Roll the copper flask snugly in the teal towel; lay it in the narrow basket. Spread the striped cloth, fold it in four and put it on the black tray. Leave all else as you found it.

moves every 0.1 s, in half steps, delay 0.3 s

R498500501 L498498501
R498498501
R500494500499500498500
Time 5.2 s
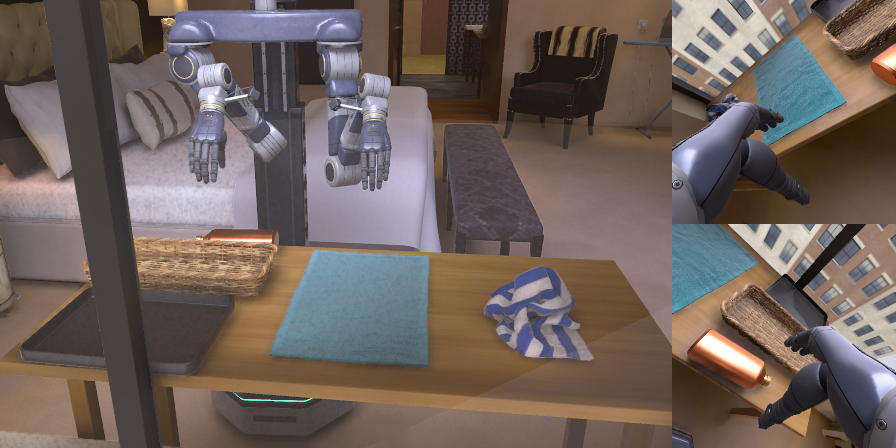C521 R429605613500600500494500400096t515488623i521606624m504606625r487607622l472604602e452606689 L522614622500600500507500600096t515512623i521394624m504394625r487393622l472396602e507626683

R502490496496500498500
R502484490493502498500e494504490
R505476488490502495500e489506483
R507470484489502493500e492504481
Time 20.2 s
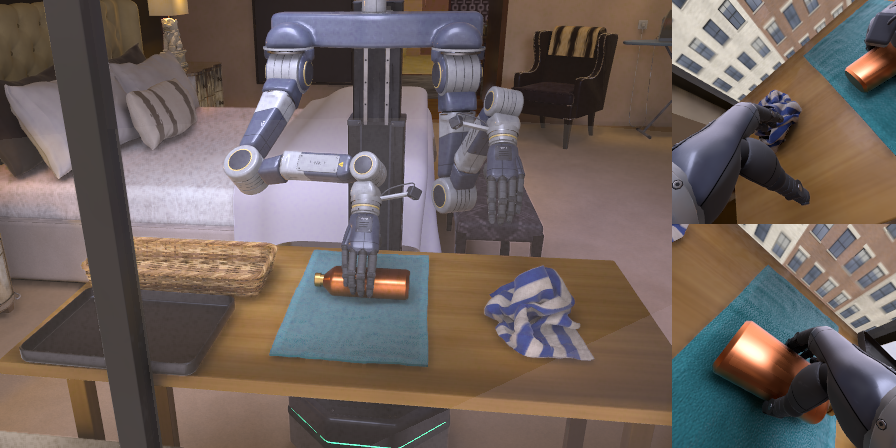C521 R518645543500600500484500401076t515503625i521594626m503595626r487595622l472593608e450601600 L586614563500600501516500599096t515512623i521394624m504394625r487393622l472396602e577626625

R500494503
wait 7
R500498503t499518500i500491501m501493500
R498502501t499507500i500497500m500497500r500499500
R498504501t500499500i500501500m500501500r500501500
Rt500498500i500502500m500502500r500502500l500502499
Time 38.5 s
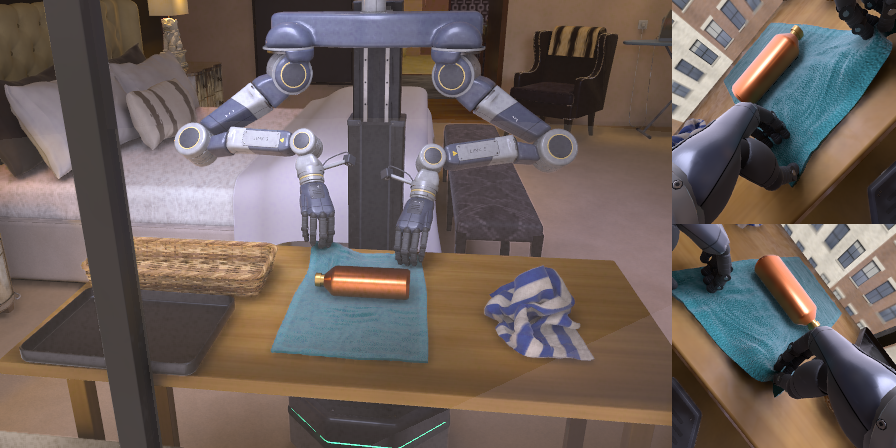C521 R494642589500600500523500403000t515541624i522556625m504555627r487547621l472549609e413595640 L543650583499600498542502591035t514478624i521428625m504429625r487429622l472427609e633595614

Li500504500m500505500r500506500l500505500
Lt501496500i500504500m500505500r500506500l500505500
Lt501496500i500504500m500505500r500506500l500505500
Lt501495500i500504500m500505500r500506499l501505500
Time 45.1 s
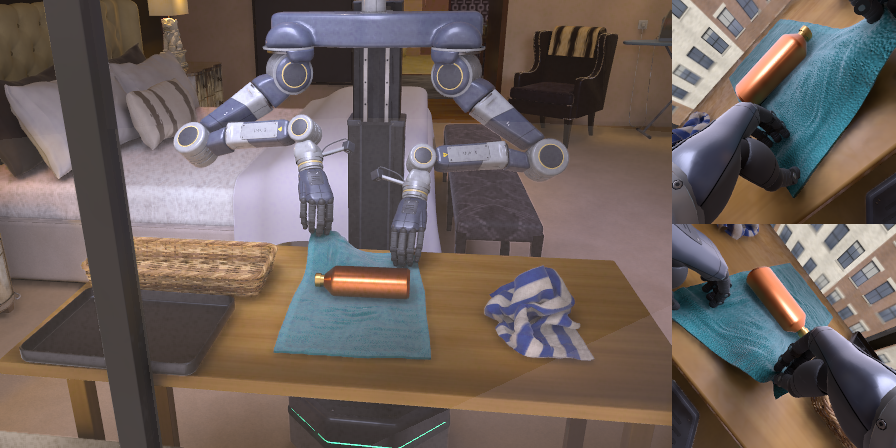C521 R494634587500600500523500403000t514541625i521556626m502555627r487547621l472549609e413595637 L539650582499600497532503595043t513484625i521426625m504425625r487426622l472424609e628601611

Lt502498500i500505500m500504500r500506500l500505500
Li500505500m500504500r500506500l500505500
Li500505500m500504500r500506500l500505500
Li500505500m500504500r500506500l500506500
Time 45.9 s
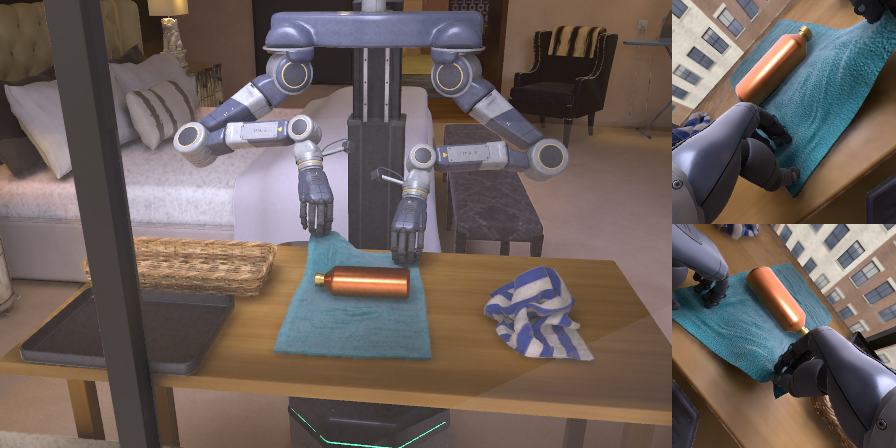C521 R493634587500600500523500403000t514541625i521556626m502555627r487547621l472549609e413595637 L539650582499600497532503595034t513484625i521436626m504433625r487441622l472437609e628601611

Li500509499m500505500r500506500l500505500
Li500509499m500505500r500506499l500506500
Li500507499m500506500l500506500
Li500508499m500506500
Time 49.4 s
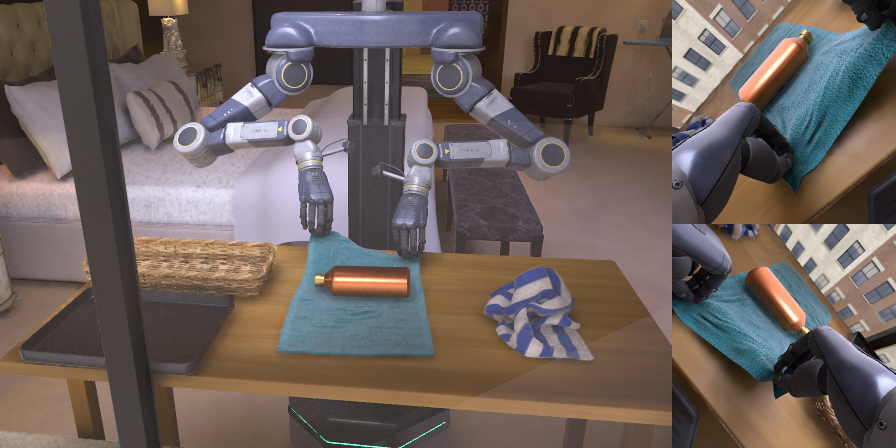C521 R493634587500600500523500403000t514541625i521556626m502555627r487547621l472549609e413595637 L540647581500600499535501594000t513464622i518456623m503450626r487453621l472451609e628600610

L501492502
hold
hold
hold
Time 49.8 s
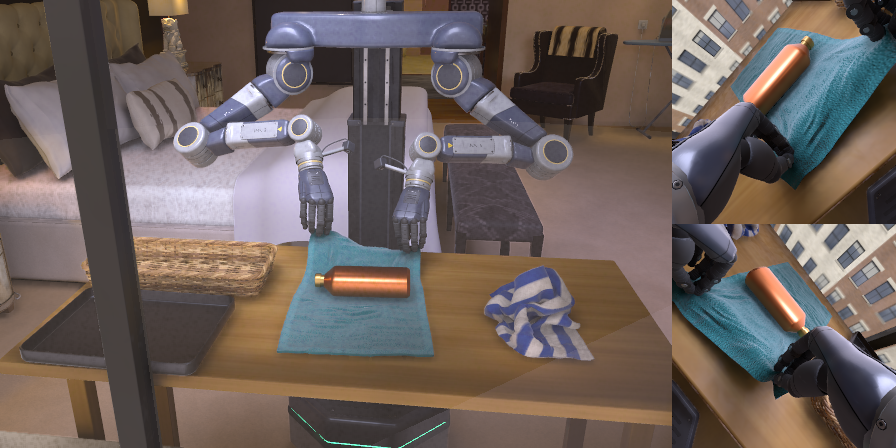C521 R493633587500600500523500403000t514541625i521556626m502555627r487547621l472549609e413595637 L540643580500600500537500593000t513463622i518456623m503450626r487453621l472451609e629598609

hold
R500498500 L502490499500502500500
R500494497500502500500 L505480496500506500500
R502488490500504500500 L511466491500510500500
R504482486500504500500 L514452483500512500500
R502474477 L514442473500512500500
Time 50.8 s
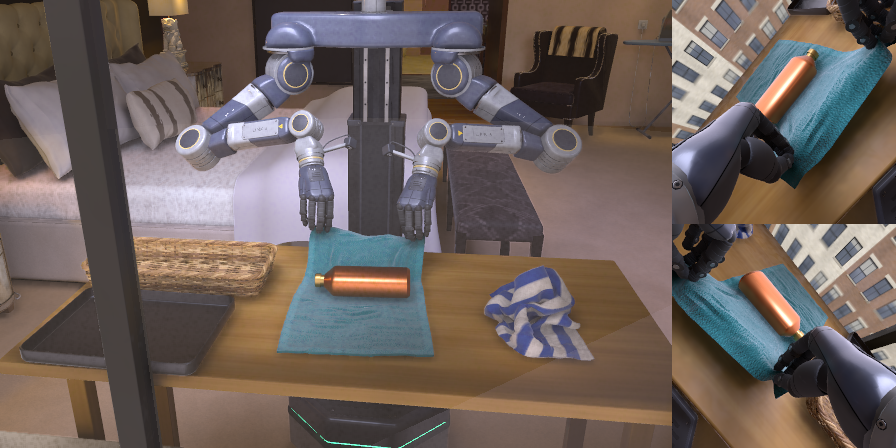C521 R494630583500600501521500402000t514541625i521556626m502555627r487547621l472549609e415596633 L543632576500600500545500589000t513463622i518456623m503451626r487453621l472451609e633592606

R487468432504500499500e502472456 L494466431504500499500
R487482427509500498500e506474458 L492482426510500499500
R486494422512500498500e509476458 L491494421512500498500
R485506421514500498500e513480460 L489506420514498498500
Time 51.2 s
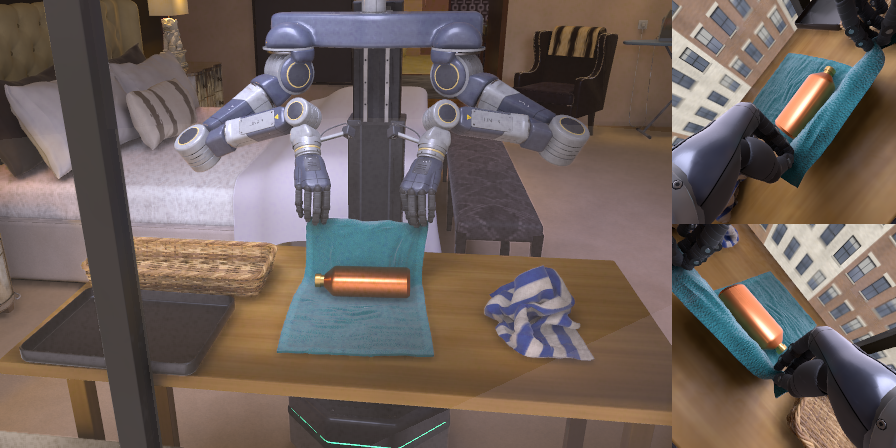C521 R492620572500600501519501402000t514541625i521556626m502555627r487547621l472549609e416593624 L543620564501600501548499587000t513463622i518456623m503451626r487453621l472451609e632585597

R486518422516500497500e517484462 L491518421514498498500
R487534427516502497500e520490465 L492534426516500497500
R488546434517502499500 L493548433517500496500
R488556442517500499500 L493556440517498496500
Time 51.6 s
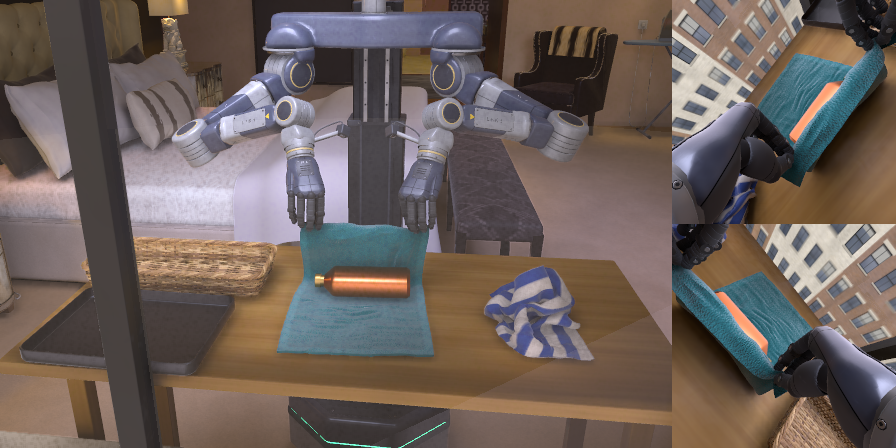C521 R489618555501599510520510403000t514541625i521556626m502555627r487547621l472549609e418588615 L540618547502599511548490587000t513464623i518456623m503451626r487453621l472451609e627580587

R489562447517500499500 L496562446516498497500
R491564458514500498500 L498566457514500498500
R492562470513500500500 L500564469513500497500e464512483
R494558481510500499500 L502558480510500497500e470508486
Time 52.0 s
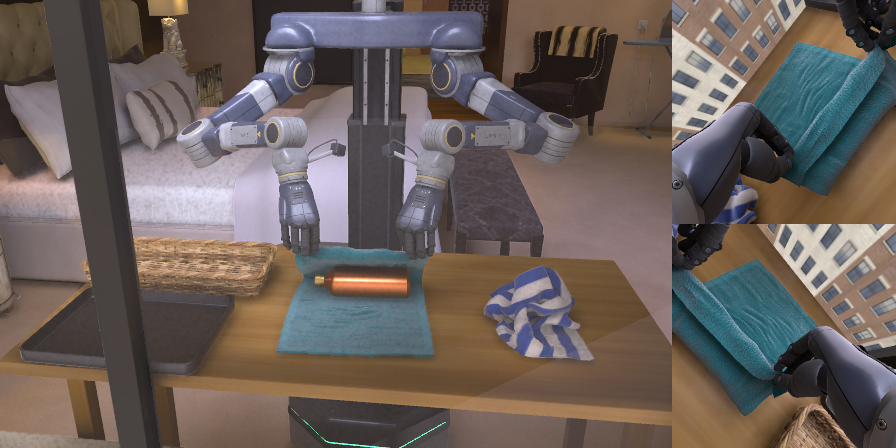C521 R487627540504597524520523405000t514541625i521555626m502554627r487547621l472549609e424586607 L538627533504597524548477585000t513464623i518456623m503451626r487453621l472451609e618580579

R495548488507500499500 L501548489507500499500
R495536494506500500500 L500536494504498499500
R496524498 L503524497503498497500
L501512502
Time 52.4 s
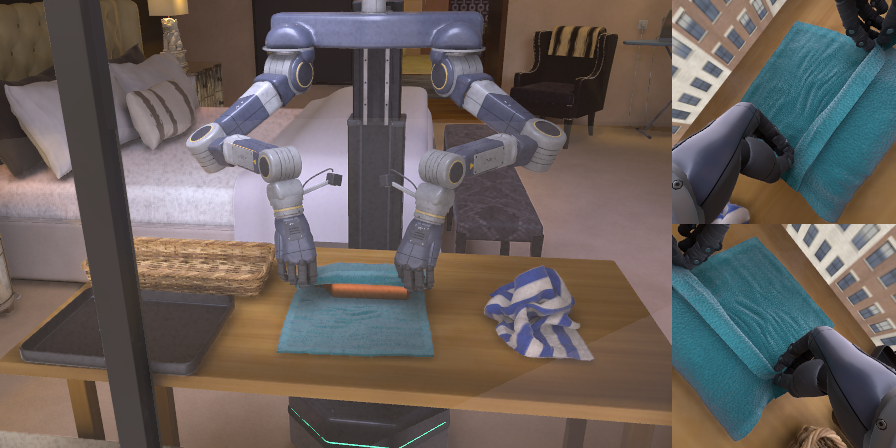C521 R486640533506594534521533408000t514541625i521555626m502554627r487547621l472549609e430588602 L537640525505594534548467582000t513464623i518456623m503451626r487453621l472451609e610582576

hold
hold
hold
hold
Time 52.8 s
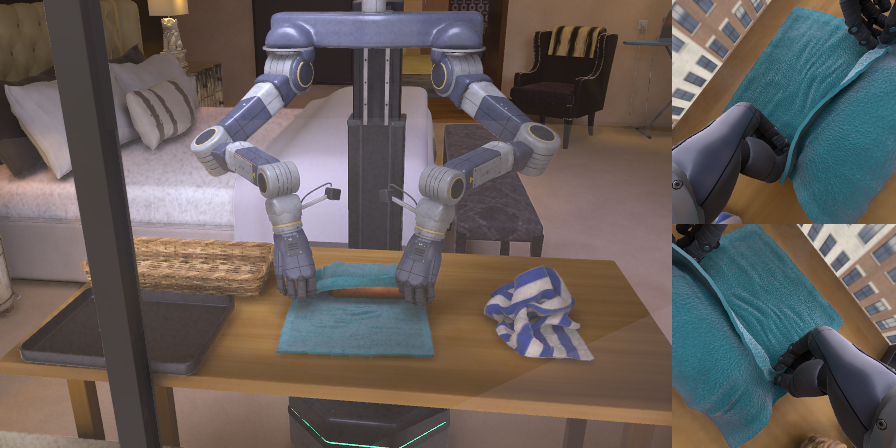C521 R485646532506593537521535409000t514541625i521555626m502554627r487547621l472549609e432589602 L537645524506593537547465581000t512463622i518455623m504454624r487453621l472451609e608584576

hold
hold
hold
Rt503521491i499489495m502491495r500501500l500501500 Lt504488496i502508497m501502499r500499501l500499500
R500498500t502510495i499497498m502499497r500508501l499506501 L500498500t504496499i502500500m500494501r499492501l499494501
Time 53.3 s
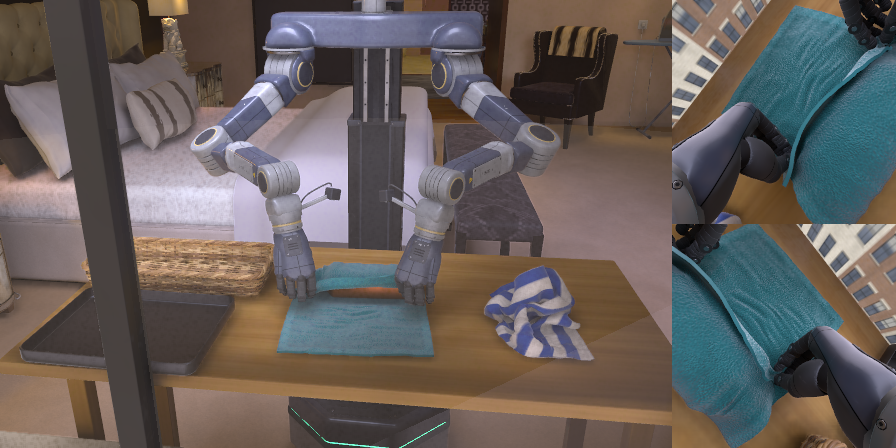C521 R485646532505593537521535409000t514541625i521555626m502554627r487547621l472549609e432589602 L537645524506593537547465581000t512463622i518455623m504454624r487453621l472451609e608584576

R499500496t501492499i500509500m501511499r499516501l498517501 L499500496t503508501i501485502m499483501r499480502l498481501
R498500494t501482500i500515500m501515499r500518501l500521500 L499500493t502515502i501474503m500479502r500481500l499479500
R499500493t501480500i500515500m500515499r501518500l501518499 L499500493i501477501m500486500l501485499
R500500494t500487500i500509500r501511499l502509499 L499500493i501485499m500489500r501491499l501493499
R499498493m500503500l501504499 L499498493498500501500i500495499l502495499
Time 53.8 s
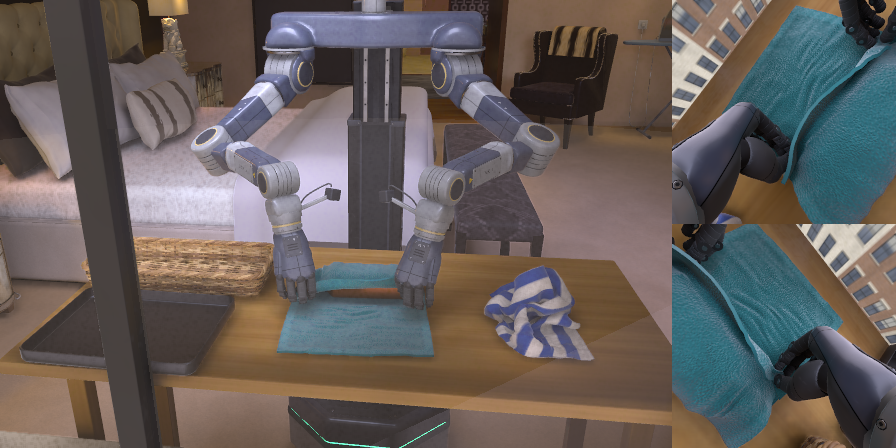C521 R485646531505593537521535409006t515538624i521560625m504560626r487558622l471560611e432589601 L537646523506593537547465581004t515466623i520449625m504444625r486441623l470440611e608584575

R498494488497500500500 L497494490496500501500
R497486481488500502500 L496486480488500502500m500498500l501498500
R497478471481502503500 L495478470481500503500
R495472460477504504500 L498472460476496502500
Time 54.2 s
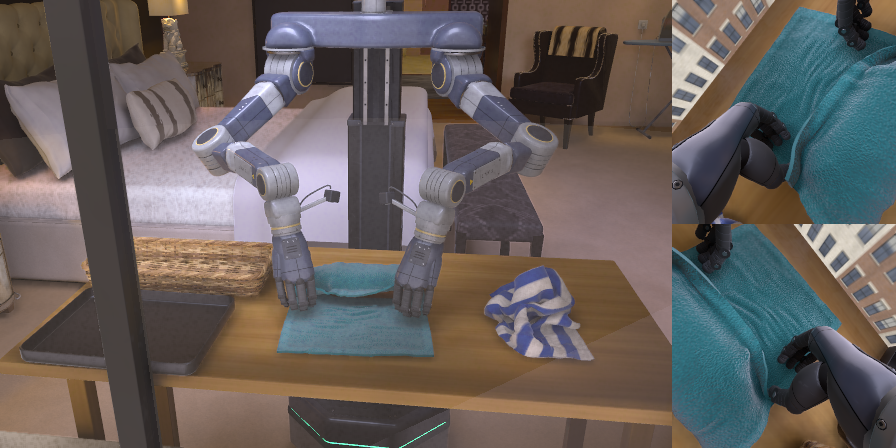C521 R485646529505593537521535409034t515522624i521572625m504572625r488572621l472573609e433589600 L537646521505593536547465581033t515477624i521429625m504430625r487429622l472427609e606584575

R494470450473506505500 L497470453473490502500
R495480444475510505500 L500478450476482502500e496490493
R493492443478516505500 L500490450479476500500
R493500440481520506500e523488478 L503500451482470500500
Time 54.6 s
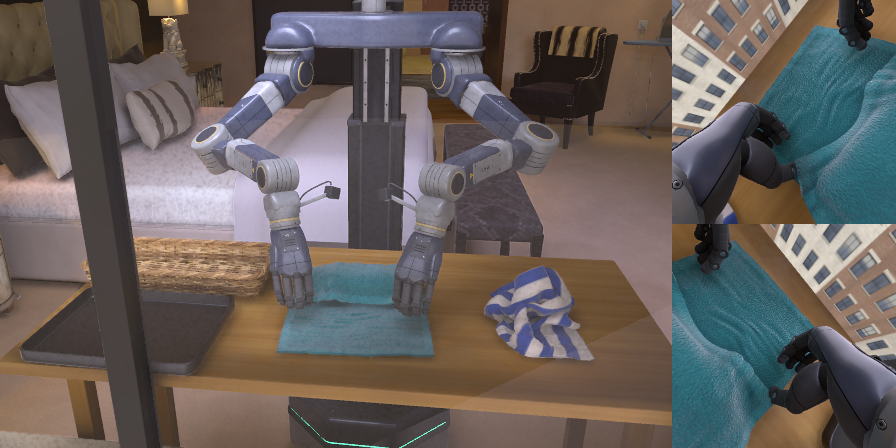C521 R484641520504597523518522404035t515522624i521572625m504571626r487572621l472573609e433588600 L535641513503597522546479586034t515478624i521429625m504429625r487428622l473426609e607583574

R495504441484522503500 L504506452484468500500
R496506446484520503500 L504508455484470500500
R497510453487518503500 L503512461486472499500
R497520466491514502500 L502520472490480498500
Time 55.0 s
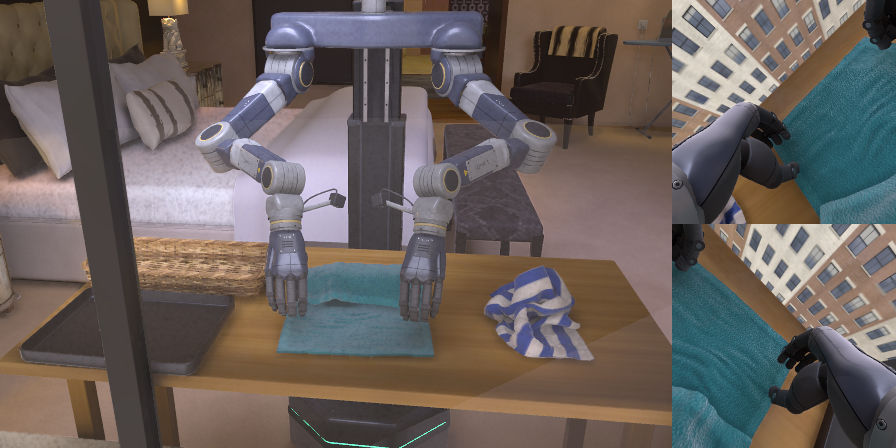C521 R482640506501600507505507400035t515522624i521572625m504571626r487572621l472573609e436586596 L536640501500600508528493596034t515478624i521429625m504429625r487428622l473426609e605582573

R497530479493508501500 L501528483494488500500
R499534493496504501500 L502534493496494501500
R498532501 L500534500e486510499
R500524503 L500524503
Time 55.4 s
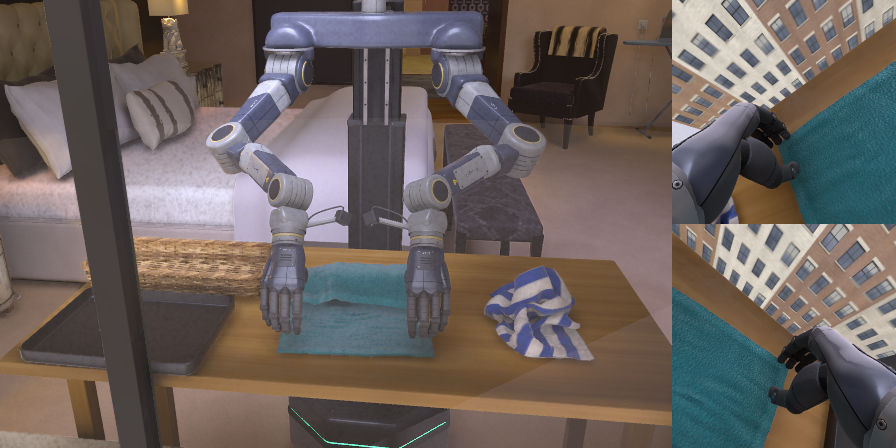C521 R481644496500600500493500400035t515522624i521572625m504571626r487572621l472573609e443585592 L536644492500600499510501599034t515478624i521429625m504429625r487428622l473426609e599583571

R500516503 L500514503
R500506503
Rt500501501
R500504503
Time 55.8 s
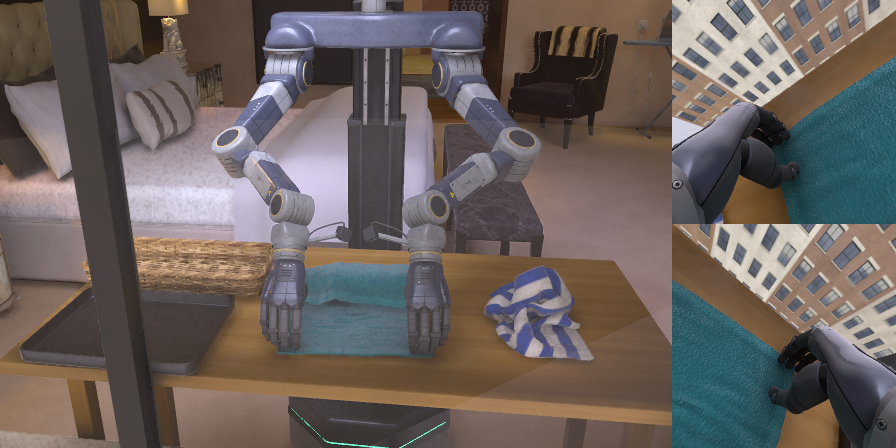C521 R481650495500600498492498400034t515522624i521571625m504571626r487572621l472573609e446588592 L536650491499600498508502600034t515478624i521429625m504429625r487428622l473426609e597586572

R500504503i500499500 L500504503
Rt500504500i500496500m500496500r500496500l500495500 Lt500496500i500504500m500504500r500505500l500504500
Rt500506500i500495500m500495500r500495500 Lt500495500i500505500r500506500
Ri500495500m500495500l500495500 Li500505500m500504500r500506500l500504500
Rt501506500i500495500m500495500r500495500l500495500 Lt500495500i500505500m500504500r500506500l500505500
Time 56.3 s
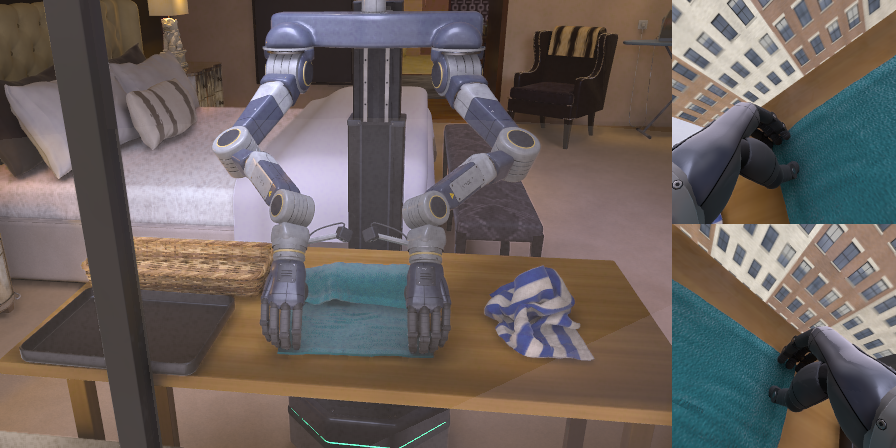C521 R481650496500600498492498400034t515522625i521571625m504571625r487572621l472573609e446588592 L536650491499600498508502600034t515477624i521429625m504429625r487428622l473426609e597586572

Rt501506500i500495500m500495500r500495500l500495500 Lt500496500i500505500m500504500r500506500l500505500
Rt501506500i500495500m500495500r500495500l500495500 Lt500495500i500506500m500504500r500506500l500505500
Rt500507500i500495500m500494500r500495500l500495500 Lt500495500i500506500m500504500r500506500l500506500
Rt500507499i500494500m500494500r500495500l500495500 Lt500495500i500506500m500504501r500506500l500506500
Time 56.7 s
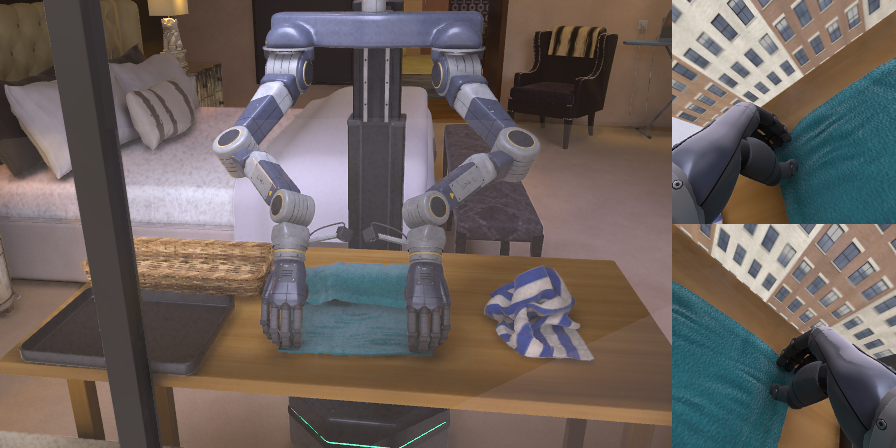C521 R481650496500600498492498400023t515527625i521565625m504565626r487566621l472566609e446588592 L536650491499600498508502600024t515473624i521434626m504434625r487436622l472432609e596586572

Rt500508499i500494500m500494500r500495500l500495500 Lt500494500i500506500m500504501r500506500l500506500
Rt500507500i500494500m500494500r500495500l500495500 Lt500494499i500506499m500505500r500506500l500506500
Rt500506500i500494500m500494500r500495500l500495500 Lt500493500i500507500m500506500r500506500l500506500
Rt500507499i500493499m500494499r500495500l501495500 Lt500494500i500506500m500506500r500506499l500506500
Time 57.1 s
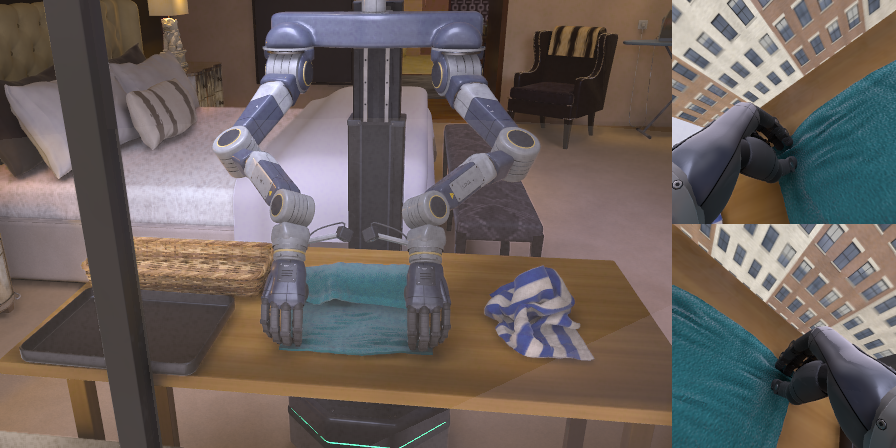C521 R481650496500600498492498400011t515533625i521559626m504558626r487559622l472560609e446588592 L536650491499600498508502600014t515469625i521441626m504439625r487444622l472440609e596586572

Rt500507499i500493499m500493499r500495500l501495500 Lt500494500i500507499m500505500r500505499l500506500
Rt500504499i500492498m500493499r500495500l500495500 Lt500491499i500507498m500506500l501505500
Rt501510497i499495498m500497498r500494500l500496500 Lt500496499m500506500
Rt502522493i498489496m501494497r500496500 Li500504499m500507499
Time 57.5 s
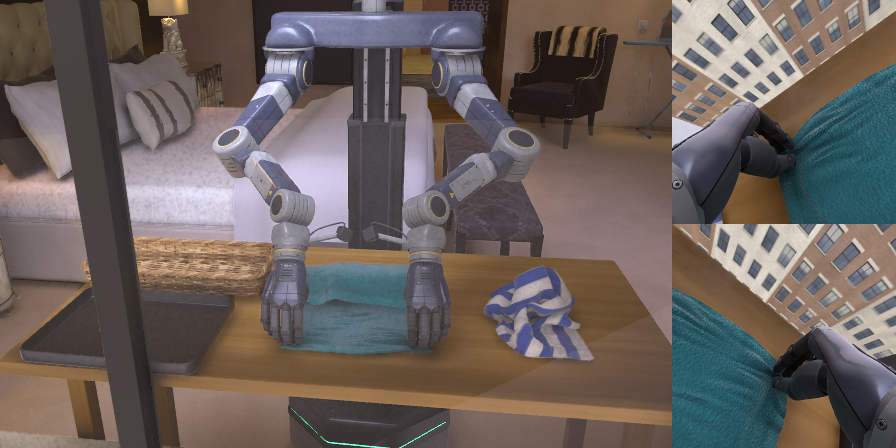C521 R481650495500600498492498400002t515536626i521554626m504553626r487553622l472554609e446588592 L536650491499600498508502600005t515465626i521447627m504445626r487451622l472447610e596586572

Rt504533486i498485493m501492495 Lt501487497i499506498m501503498
Rt504535484i498482492m501490495 Lt502476492i498511495m501505496
Rt504534485 Lt503466486i498517493m501507495
Lt504465484i498519492m501509495
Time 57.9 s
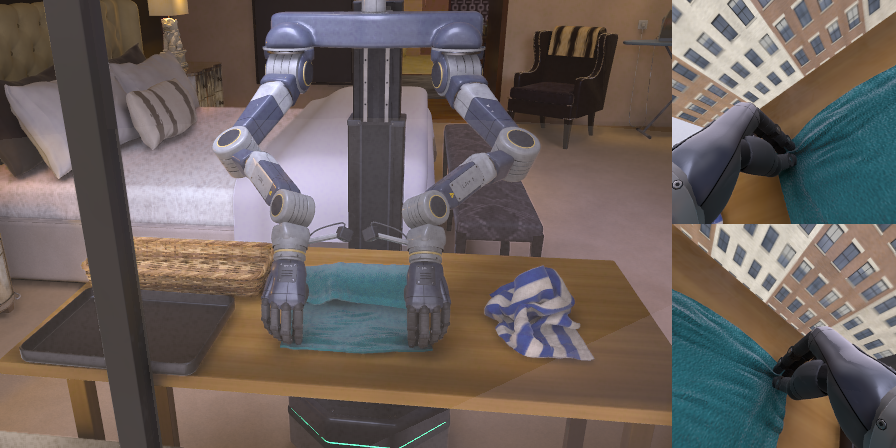C521 R482650495500600498492498400000t514537626i521552626m504552626r487547622l472549609e446588592 L536650491499600498508502600002t515466626i522449626m503449627r487453621l473451610e596586572

Ri496483493
hold
Ri497482492
hold
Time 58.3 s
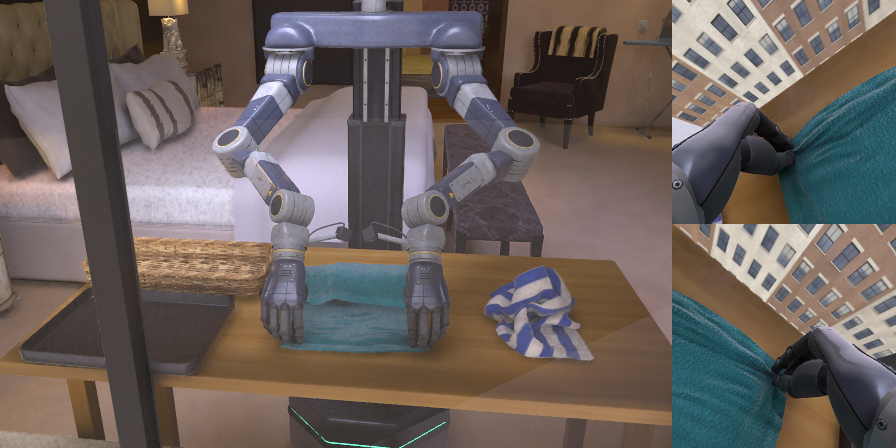C521 R481650496500600498492498400000t516539625i524552626m504550625r487547622l472549609e446588592 L536650491499600498508502600000t515463626i520448626m504448626r487453621l473451610e596586572

hold
hold
R498494504 L501496504502500499500
R499482508 L501482507
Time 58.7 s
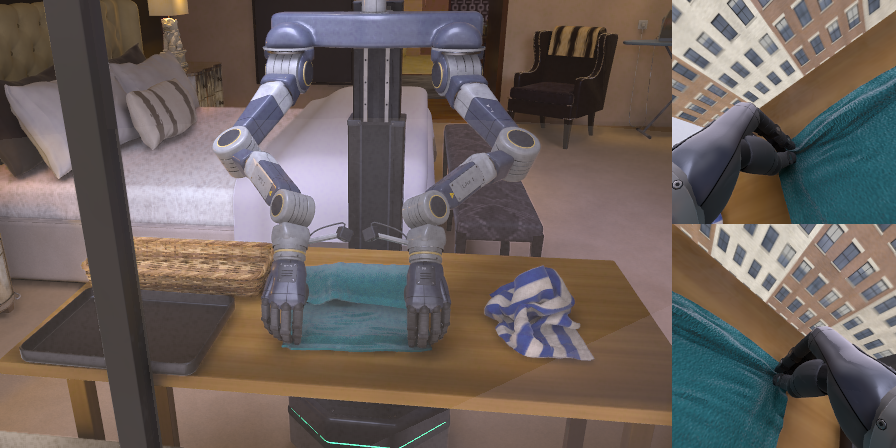C521 R481650496500600498492498400000t515539625i519553626m503550625r487547622l472549609e446588592 L536650491499600498508502600000t515463626i522449626m505448626r487453621l473451610e596586572

R499458511502502499500t503532485e483484499 L502460512
R501436517e477478498 L503438516500502500500
R501424526501502502500e474476501 L504428523503502500500
R502422533503502500500e474478501 L502426530503502500500
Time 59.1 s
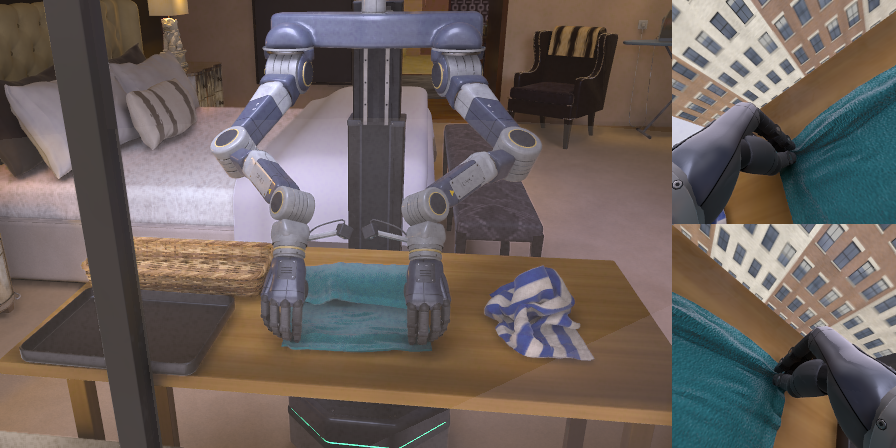C521 R481648496500600499492499400000t516540625i519553626m503550625r487547622l472549609e445588592 L536648492500600499508501600000t515463626i522449626m505448626r487453621l473451610e597585572

R504426541503502500500e471480506 L503430537
R505432549500504500500e471484509 L505434546502504499500
R504436557 L505438556
R506438563502502499500 L507442560500504500500
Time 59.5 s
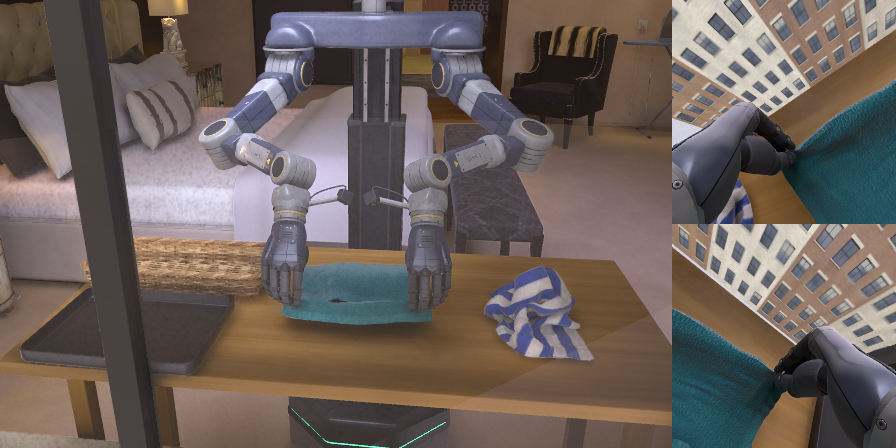C521 R482631502500600500490500401000t515540625i519553626m503550625r487547622l472549609e439583593 L537632497500600499510501600000t515463626i522449626m505448626r487453621l473451610e603581571

R506442566502502499500 L505448561e529482509
R507448567500502500500 L506452563500502500500e528478508
R508460572498502501500 L507462567497502500500
R508470577496502501500e477500519 L508474574497502500500
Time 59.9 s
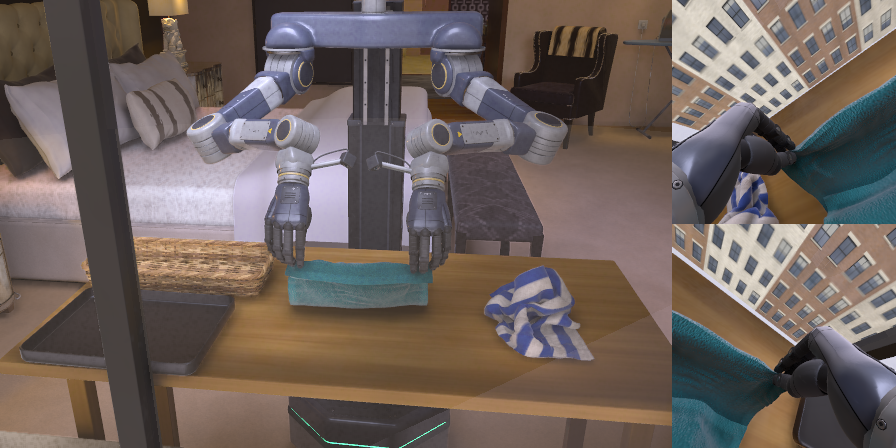C521 R483617514500600499488499401000t515540625i519553626m503550625r487547622l472549609e432581596 L538619509500600499512501599000t515463626i522449626m505448626r487453621l473451610e610577573

R510482583496502501500 L509484579496502501500
R511490587496502501500 L509492582493502501500
R511500587493502501500 L509500582493502501500e526514528
R510508583491502502500 L509508579493502501500e523514527
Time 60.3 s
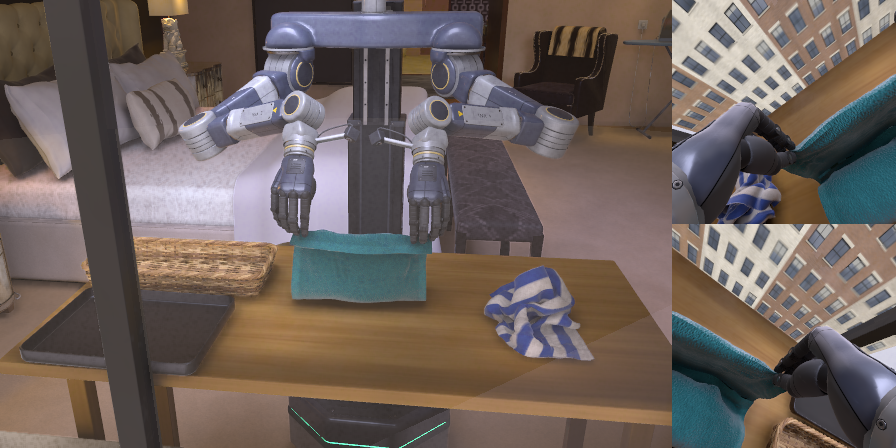C521 R485609530499600496486496401000t515540625i519553626m503550626r487547622l472549609e426580600 L540612524499600497513503599000t515463626i522449626m505448626r487453621l473451610e617575577

R509522579491500502500 L508522574492502499500e520524530
R508536574491500502500 L509534569492500499500e519530534
R508546572490500501500 L509542566490500501500e517532538
R509552569490500501500e491530542 L508548564490500501500e517532541
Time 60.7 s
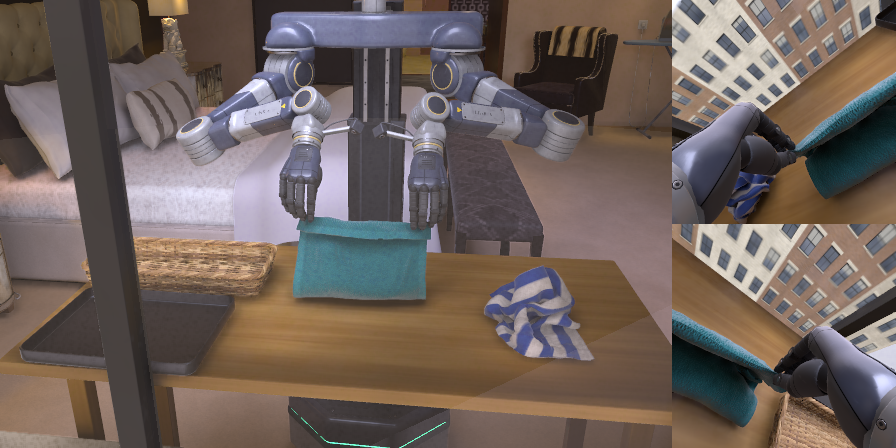C521 R487610548498599490485490402000t515540625i519553626m503550626r487547622l472549609e423585607 L542613541498599490515510598000t515463626i522449626m505448626r487453621l473451610e623578583

R508554562491500502500e493524538 L505550559491500502500e514528538
R507554554493500501500e493520535 L505552549493500501500e513522534
R507556542494500500500e493516529 L504554536494500500500e509516526
R503558529496500501500e495510522 L504552526496500501500
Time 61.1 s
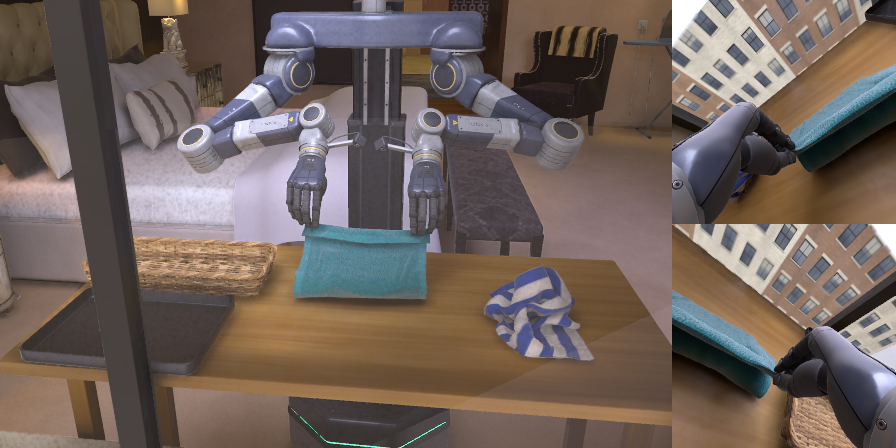C521 R489621563497598482485482403000t515540625i519554626m503550626r487547622l472549609e420592616 L544622555497598482515518597000t516463626i522448626m505448626r487453621l473451610e627586592

R501558520497500503500e496508517 L503552519496500501500
R500558516496500501500e499508514 L502554514496500501500
R502554514e499506511 L502550512497500500500
R500546513497500500500 L502542512497500500500
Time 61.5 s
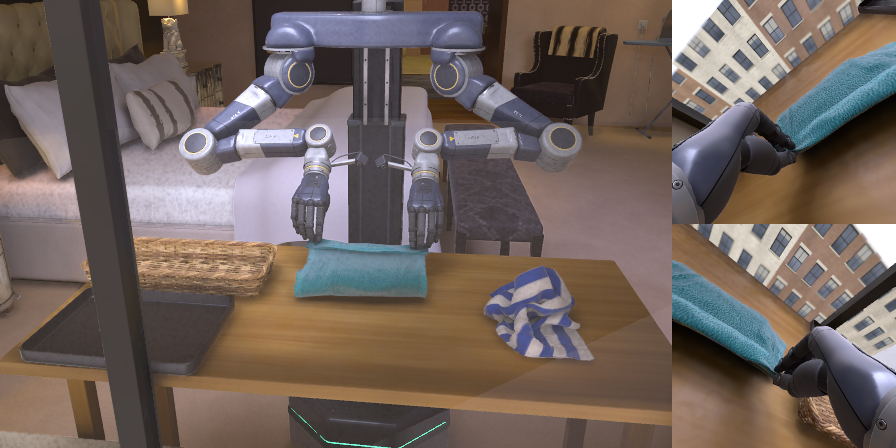C521 R491633571496597478485477404000t515540625i519554626m503550626r487547622l472549609e419595623 L545634562496597478514523596000t516463626i522448626m505448626r487453621l473451610e629589598

R501532510 L502530509
R501520507498500501500 L501520507
R501510504 L501510504
hold
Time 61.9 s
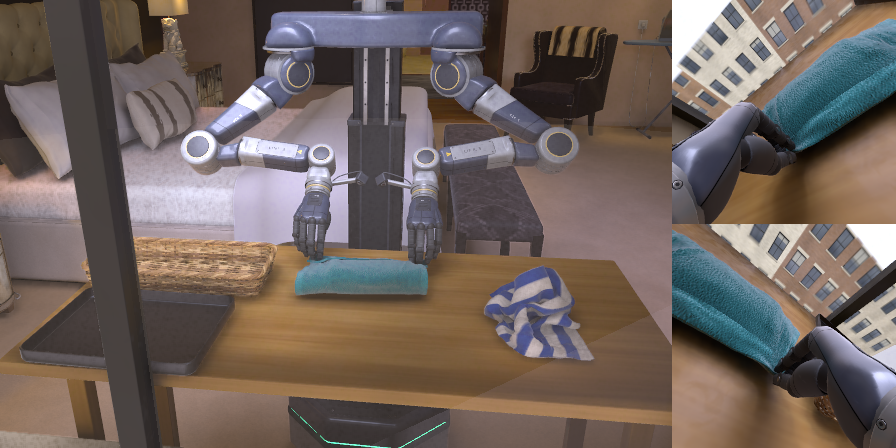C521 R491644573496597475485475404000t515540625i520554626m503550626r487547622l472549609e419597625 L545644564496597475514525596000t516463626i522448626m505448626r487453621l473451610e629592601

hold
hold
hold
hold
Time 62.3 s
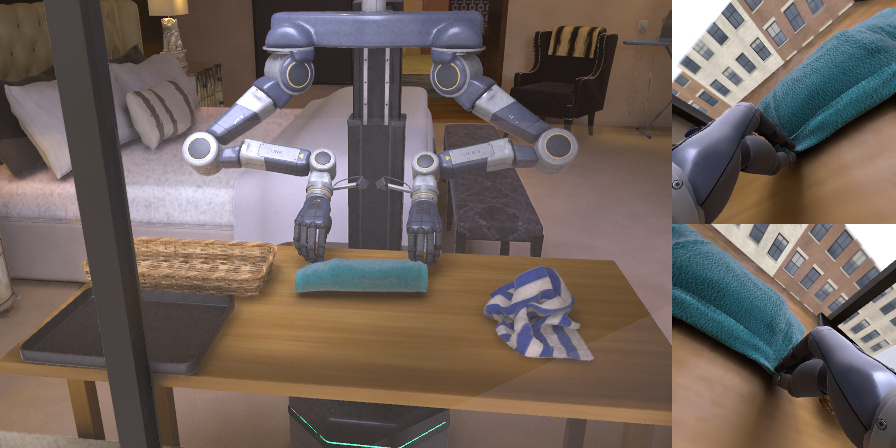C521 R491646574496597475485474405000t515540625i520554626m503550626r487547622l472549609e420598626 L545646564496597475514525596000t516463626i522448626m505448626r487453621l473451610e629593602

hold
L500500503497500500500
Rt502522490i501488495m501497497r500505501l499505501 Lt502476489i498511495m499503497r500495501l498495500
Rt500501497i502506500m500510499r499516501l498512501 L501500502500500500500t500496497i499493501m499491500r500489501l497485501
Rt499484499i501515499m501515500r500521501l500523500 Lt500513499i499483500m499481501r500481501l498478500
Rt499480500i499518500m500519501r500521500l500517500 Lt500517499i500481499m500483500r500480500l501482500
Rt499480500i499516498m500515500r501511499 Lt500518501i500483498m500487500r500487499
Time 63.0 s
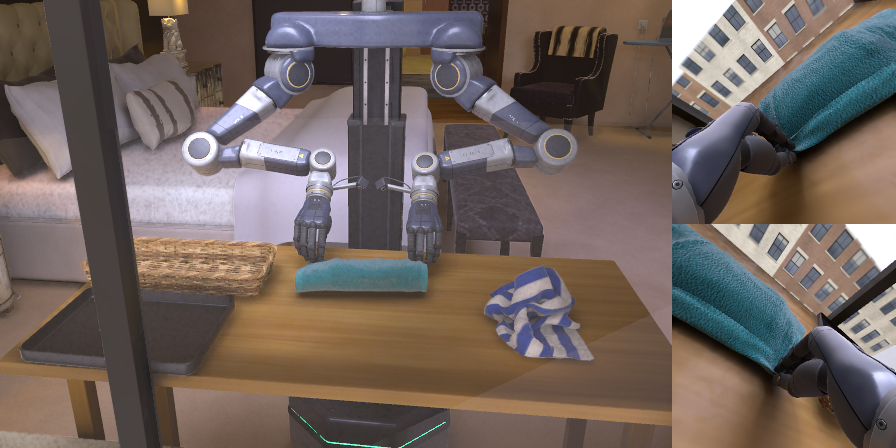C521 R491646574496597475485474404000t516540625i520554627m504551626r487548622l472550609e419598626 L545646564496596474514526595000t515463625i522448626m505448625r487452621l473450610e629593602

Rt500492500i500507499m500508500r500505499l501506499 Lt500508500i500493499m500495499r500492499l502494499
Ri500501499m500502500l501504499 Lt500502500m500499500l501497499
Li500501500
Le501516523
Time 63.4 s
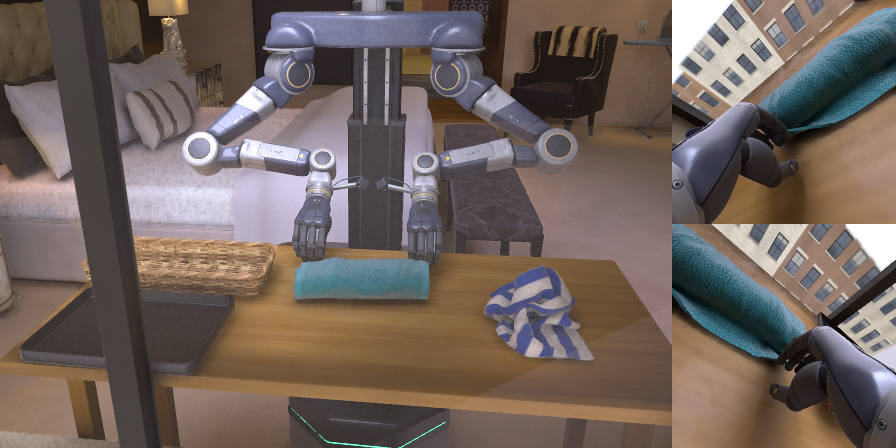C521 R491646574496597475485474404033t515523624i521571626m504570626r487571622l471571610e419598626 L545646564496597474514526596032t515477624i521429625m504429625r487431622l472429610e629593602

Le502534551
Le500540565
Le496538566
Le492536565
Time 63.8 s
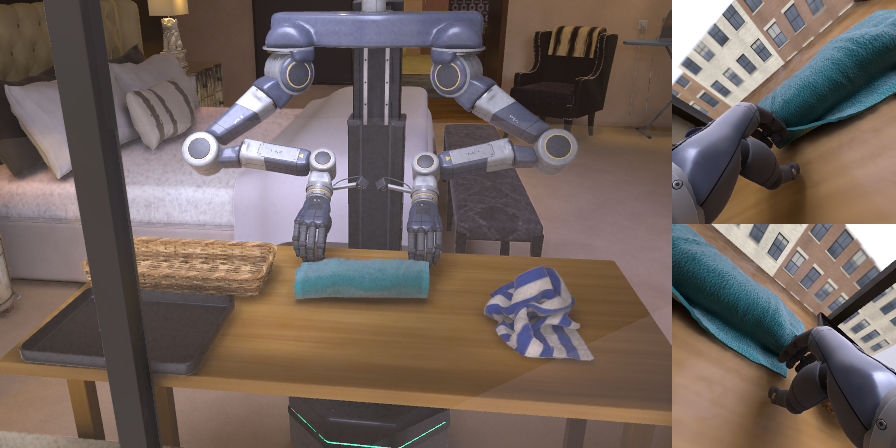C521 R491646574496597475485474404036t515521624i521573625m504572625r487572622l472574609e419598626 L545646564496597475514526596036t515479624i521428625m504428625r487428621l473426609e630594604

R498500501 Le486534564
Le484532564
Le481530561
R500494503 L501492504e487520540
